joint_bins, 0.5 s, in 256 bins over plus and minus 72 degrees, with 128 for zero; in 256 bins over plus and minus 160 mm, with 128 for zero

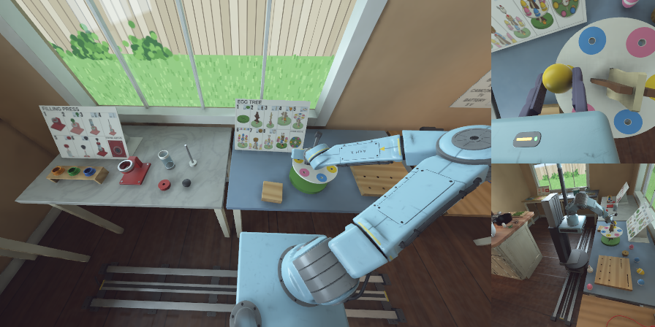R joints 61 59 66 136 57 -59 123, 539 -82 174, 69 -5 -72, -8 -100 -1, 39. Torso joints 577. Base. Head 2 53. Camera 14 187 777, 61 2 -80, 4 -100 0

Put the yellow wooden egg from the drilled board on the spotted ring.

127 131 126 128 125 126 130 105 128 128 128 128 128 128
